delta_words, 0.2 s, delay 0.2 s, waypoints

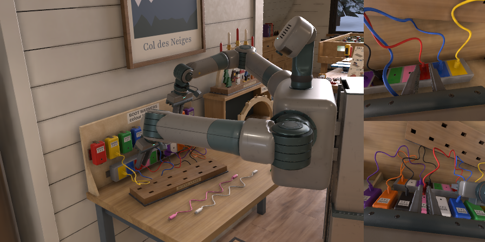R -58 572 1625, -19 96 18, -67 0 -74, 11. L -224 725 1538, -37 87 33, -67 0 -75, 26. Base. Camera 784, -2 32 95, 100 5 0

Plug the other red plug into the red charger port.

R left 33 up 22 near 11 close 11 L right 14 up 38 near 18 tipaway 0 B500500500
